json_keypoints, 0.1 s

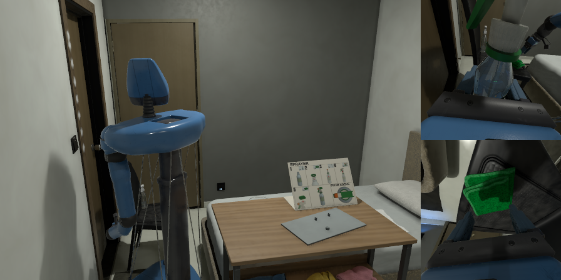R 335 -502 548, 32 -10 -94, 31 95 0, 79. L 359 -16 632, 47 -87 -18, -88 -47 0, 56. Base. Camera -1222 1196 1735, 55 -79 -27, -82 -57 -2
{"right": {"points": [296.8, -490.3, 660.9, 320.0, -549.5, 547.8, 350.7, -455.4, 548.1]}, "left": {"points": [302.7, 88.1, 653.6, 324.8, -34.0, 632.2, 392.3, 2.1, 632.6]}, "base": [0.0, 0.0, 0.000]}

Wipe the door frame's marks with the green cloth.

{"right": {"points": [303.8, -493.2, 622.6, 327.6, -550.3, 509.6, 357.1, -461.0, 509.7]}, "left": {"points": [302.6, 88.2, 653.5, 329.5, -31.4, 632.2, 387.4, -0.4, 632.6]}, "base": [0.1, -0.1, 0.000]}
